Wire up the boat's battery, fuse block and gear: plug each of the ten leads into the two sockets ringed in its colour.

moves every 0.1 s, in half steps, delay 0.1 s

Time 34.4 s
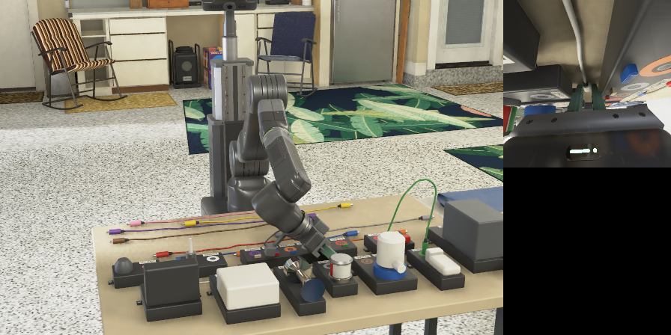C517 R550676622569570518474500597016e508587693

R498498501498500501484
hold
R501498502
hold
hold
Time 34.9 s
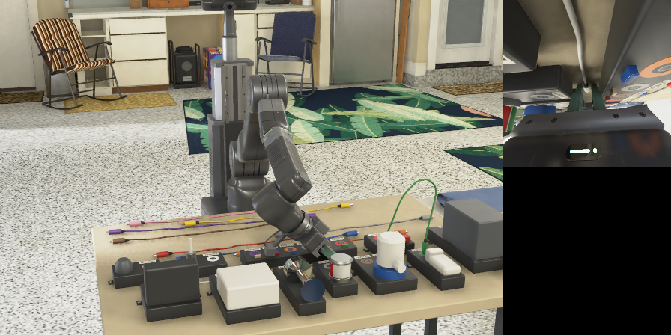C517 R550676622568571518474500597013e508587693

hold
hold
hold
R499472503
R499440503
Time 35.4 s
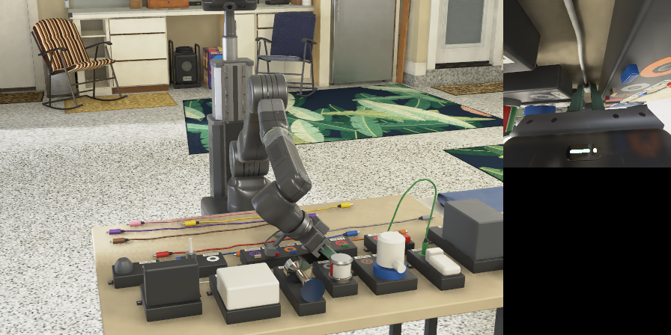C517 R550675622568571518474500597013e509587693

R497414503
R497400508
R490390513498498505500
R485386517494494513500
R483388522486490525500
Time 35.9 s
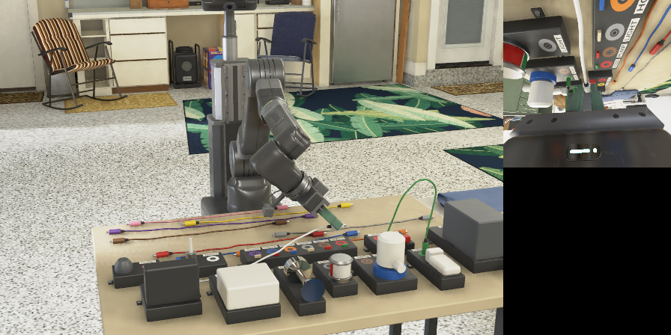C517 R548649623566573517474501596013e507577701

R480392525478488537500
R475396529474486543500
R471400531473486545500
R465404537473484547500
R461406541472484548500
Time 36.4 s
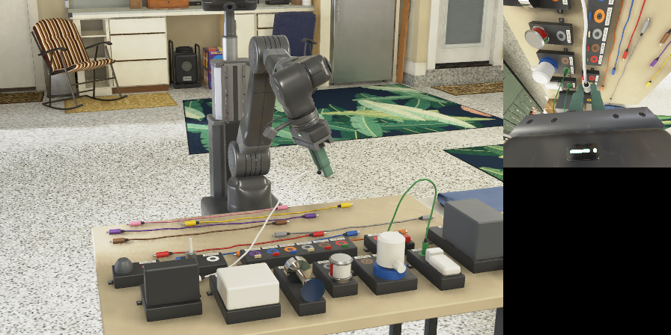C517 R541620631534594505460510591013e511565719

R458408545472486548500
R455410548472484548500
R452414551472484550500
R450416554472486550500
R449416557472484548500
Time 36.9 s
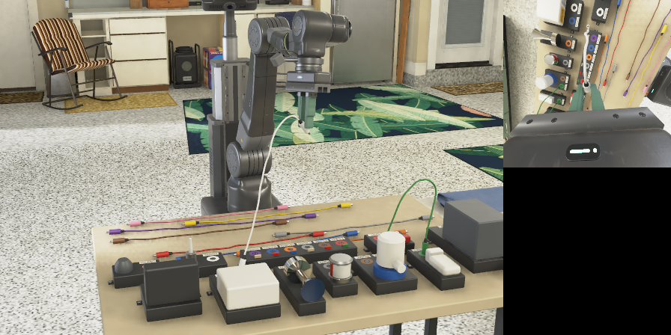C517 R528593645486596477441511580013e510553745

R452418562472484548500
R459424570472486548500
R469430579475486544500
R489446592480488536500
R515470602486492525500
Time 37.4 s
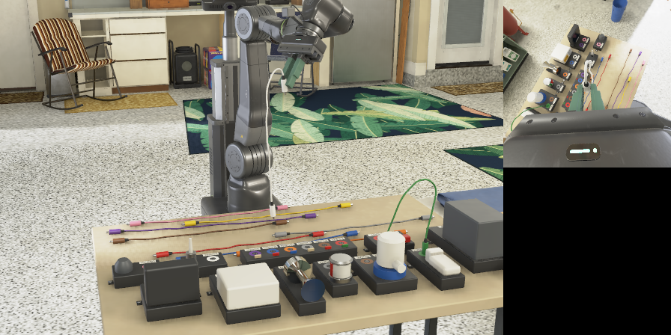C517 R518575663457577453428503570013e502548766

R542502600494498511500
R563528593499500503500
R574542589
R568548580502504499500
R538570541504512499500
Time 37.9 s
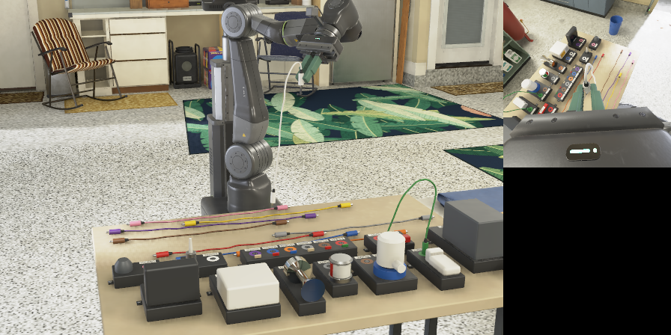C517 R532579689452570447426500568013e492547778

R502590495504520499500
R470590456502526499500
R448578434500530500500
R440572425499530498500
R439570423499530498500
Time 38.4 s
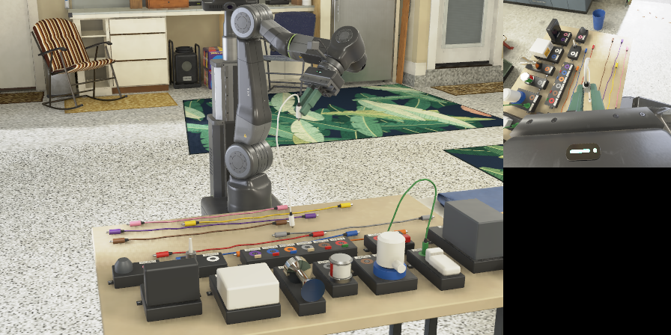C517 R528600682442570460443500582013e499547772

R437568424500532500500
R437568422500532500500
R436566420500530500500
R436562420500530500500
R434560421500530500500
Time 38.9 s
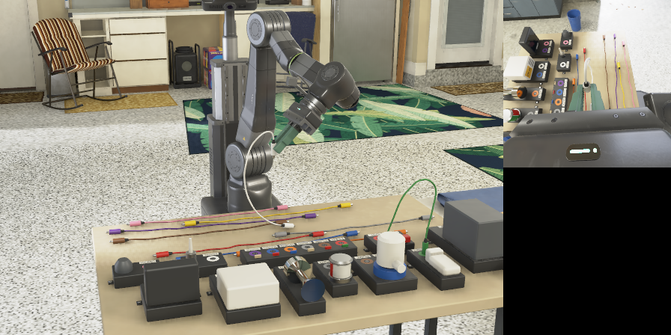C517 R510619660433571479470499595013e511551754

R434558421498532501500
R433556419498532501500
R433554417500530500500
R433550417500530500500
R433550419498530501500
